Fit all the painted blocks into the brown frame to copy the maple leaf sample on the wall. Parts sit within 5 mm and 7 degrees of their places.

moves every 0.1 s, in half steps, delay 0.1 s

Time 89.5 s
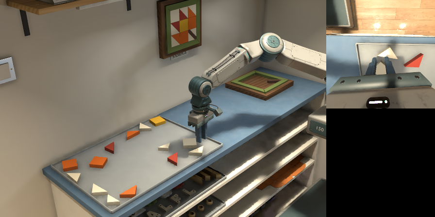C526 R527708606501600500436501423024e600631652

R485498478
hold
hold
hold
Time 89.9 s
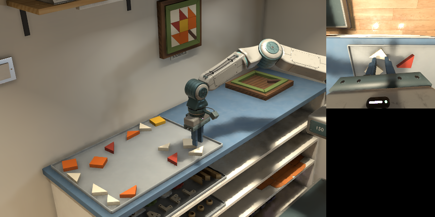C526 R526708604500600500436500424024e599633649

hold
hold
R500500500 B504500500
B513500500
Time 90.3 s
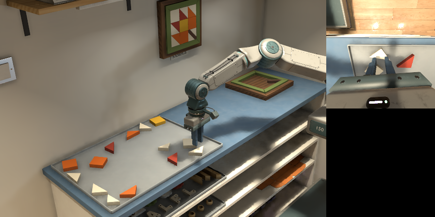C526 R525708604500600499436500424024e599633649

B523500500
B533500500
B542500500
B550500500
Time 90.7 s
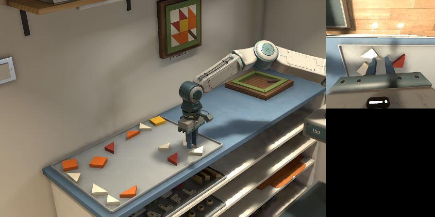C526 R517708595500600499436500424024e590633640

B557500499
B563500499
B568500499
B571500499
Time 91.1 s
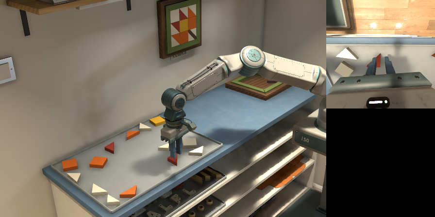C526 R498708578500600499435500424024e572633623

B573500499
B574500499
B574500499
B572500499
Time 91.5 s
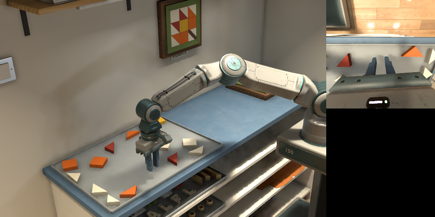C526 R474708555500600500435500424024e551633603

B568500499
B563500499
B557500499
B550500500
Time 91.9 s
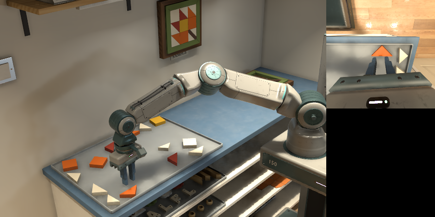C526 R458708540500600500435500424024e532633585

B542500500
B533500500
B524500500
B514500500
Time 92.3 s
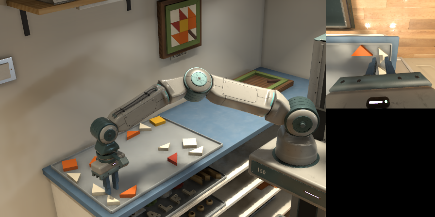C526 R447708530500600500435500424024e521633575

hold
hold
hold
hold
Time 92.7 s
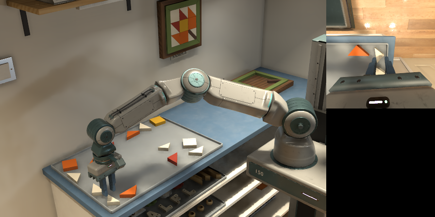C526 R446708529500600500435500424024e520633574

R500506502500500500521
R503512504
R503532504
R502546502
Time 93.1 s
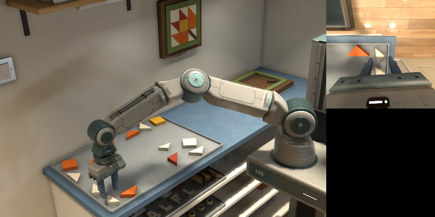C526 R447712530500600500435500424045e520634574

R502542502
R500526502
R500510500
hold
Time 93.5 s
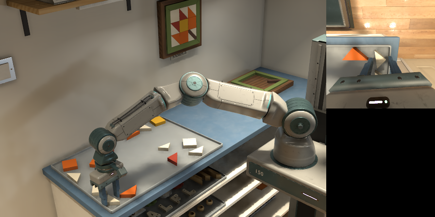C526 R447717530500600500435500424045e519637575

hold
hold
R500500500500500500482
hold
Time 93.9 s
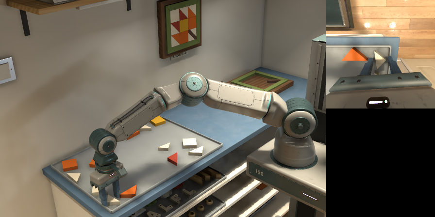C526 R447717530500600500435500424030e519637575

hold
hold
R500490500500500500496
R500474500
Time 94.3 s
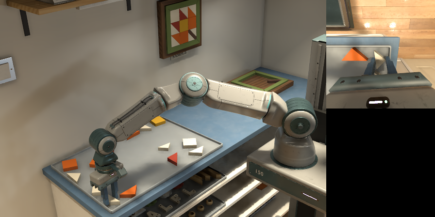C526 R447716530500600500435500424030e519636575

R508456511500502500500
R519442530500504500500
R539446559500512500500
R558464588500522500500
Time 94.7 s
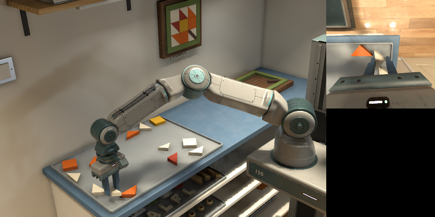C526 R452706538499600500431500428030e523627581

R573484608500530500500
R578494616500536498500
R580498615500542498500
R578500616500544498500e573436566
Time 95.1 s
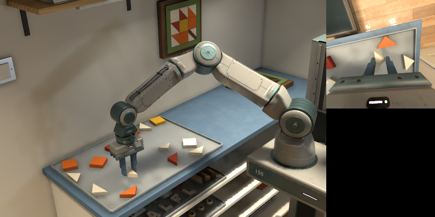C526 R467705561499600500414499449030e536613600

R578500616500548498500e575448568
R578498614500550500500e577460569
R578500616500552500500
R578498614500554500500
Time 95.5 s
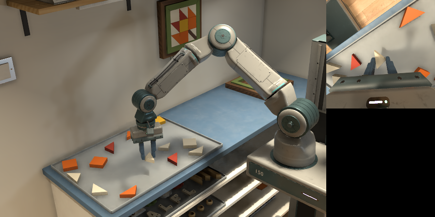C526 R481705582499600500403499477030e552603613

R578500614500556498500
R578500614500558498500e576468537
R578500614500558498500e579478541
R578498616502558500500e578480533
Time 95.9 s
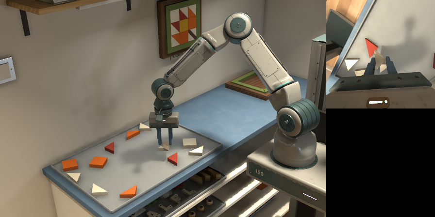C526 R497705605500600500402500518030e568596621

R578500614502558500500e575482527
R576498614500560500500e575488531
R576500614500560500500e571492530
R578500616500558498500e571498528
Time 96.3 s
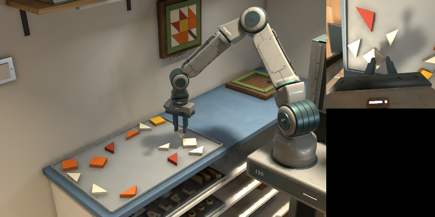C526 R513704629499600500418500557030e584594627

R578500614500556498500e569504528
R578500614500556500500e564504525
R576500616502554500500e555502518
R576500614502552500500e558514526
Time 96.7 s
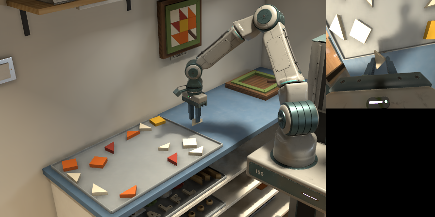C526 R529704652499600500446500584030e597594632

R576500614500550500500e559522532
R578500616500548500500e552520527
R578500614502544500500e553528530
R578500614502540498500e553536532
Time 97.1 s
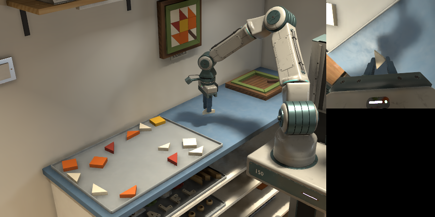C526 R544704676500600500477500597030e609599638

R573500608500534500500
R563500596500528500500
R550500575502520500500
R536500553502512500500
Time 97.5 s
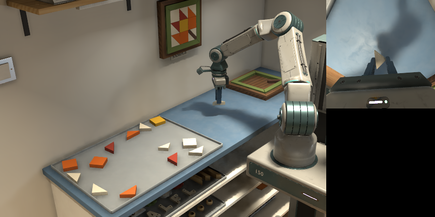C526 R557704696500600500498500600030e616605643

R523500531502506500500
R510500513
hold
hold
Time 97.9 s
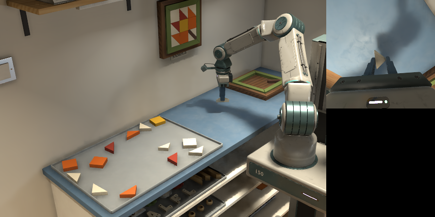C526 R561704700500600501501499600030e617607644

hold
hold
hold
Re481490495
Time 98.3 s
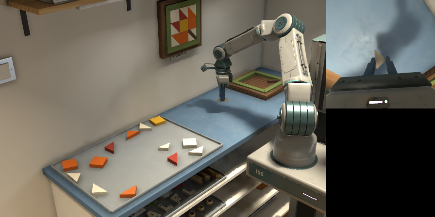C526 R560704700500600501500499600030e617607644

Re470482488
hold
hold
hold
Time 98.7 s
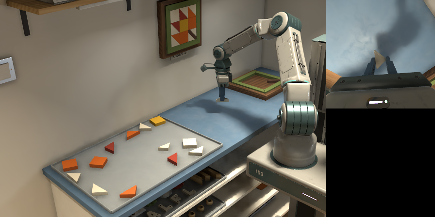C526 R560704700500600501500499600030e613604642

hold
hold
B499500500
R500500500 B493500500
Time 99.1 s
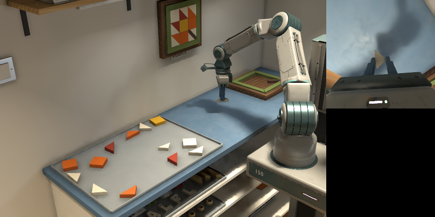C526 R561704700500600501500499600030e613604643

B484500500
B474500500
R502500502498502500500 B465500500
B456500500
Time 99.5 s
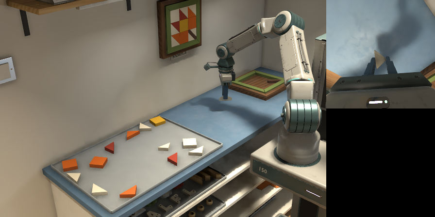C526 R567704706500600500501500600030e620604649

B448500500
B441500500
B435500500
B431500500
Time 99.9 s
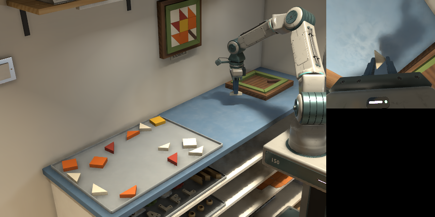C526 R586704725500600500501500600030e637604665

B428500500
B426500500
B425500500
B426500500
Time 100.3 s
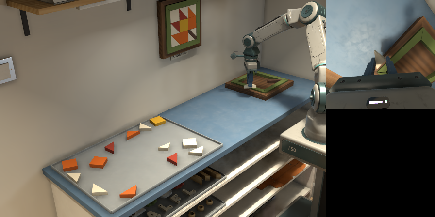C526 R606704743500600500501500600030e658604686

B429500500
B433500500
B438500500
B444500500
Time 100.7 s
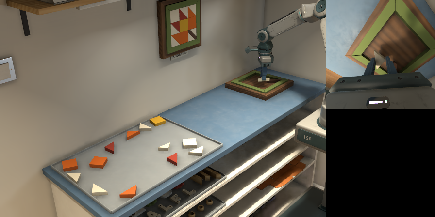C526 R628704764500600500501500600030e679604705

B451500500
B459500500
B467500501
B477500501
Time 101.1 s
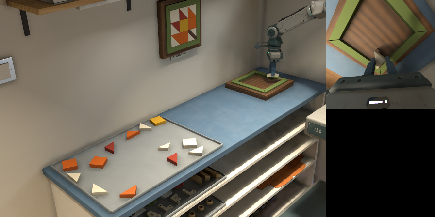C526 R639704775500600500501500600030e691604717

B487500500
hold
hold
hold
